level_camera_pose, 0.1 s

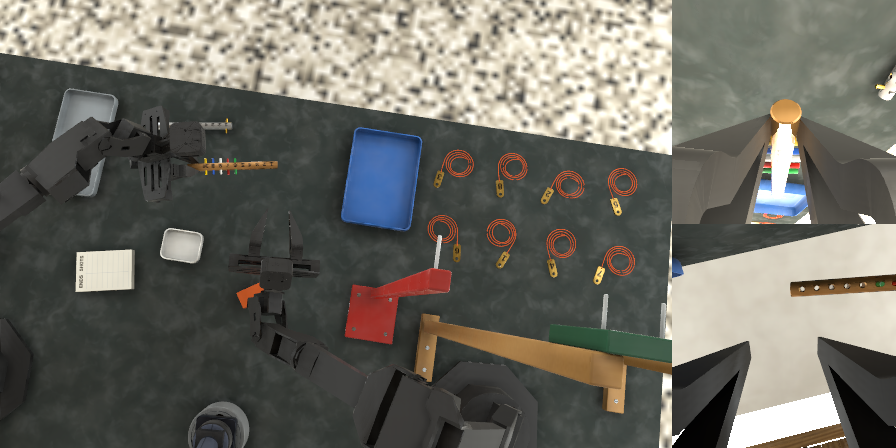R -99 858 151, 4 13 99, -98 -16 6, 36. L -249 860 240, 41 91 5, -8 -2 100, 13. Camera 965, 0 99 16, 100 0 0
R475714288504513599402484506036 L438715310541591505492498600013

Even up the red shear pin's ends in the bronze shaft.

R476715286504514599401484506036 L431717307541591511477499597009
